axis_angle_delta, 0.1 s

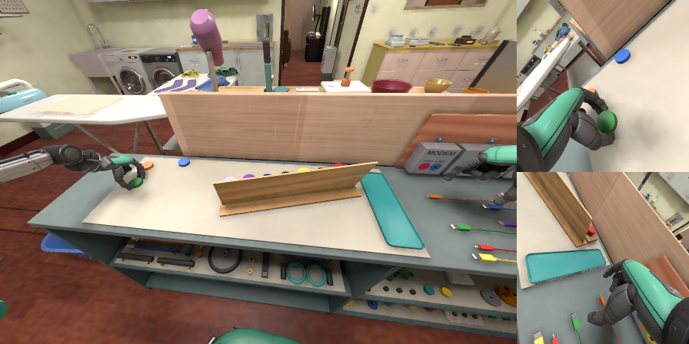R 531 -423 139, 0 0 -100, 72 70 1, 52, tips 15 1 124, 15 93 126, 6 44 74, -10 40 66, -22 40 59. L 500 566 24, 0 2 -100, -100 1 0, 42, tips 15 -16 124, 24 -73 126, 7 -74 125, -10 -40 66, -22 -40 59. Base. Head 12 34. Camera 159 18 464, 71 17 -68, 20 -98 -3

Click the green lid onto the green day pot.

right position: 0.0 0.0 0.0; gripper: 5.2; thumb: 0.0 0.0 0.0; middle: 0.0 0.0 0.0; ring: 0.0 0.0 0.0; little: 0.0 0.0 0.0
left position: 0.0 0.0 0.9; gripper: 2.6; thumb: 0.1 -1.3 -0.2; index: 0.0 0.3 -0.1; middle: 0.0 0.4 -0.1; ring: 0.0 0.0 -0.3; little: 0.1 0.0 -0.3
base: 0.0 0.0 0.0
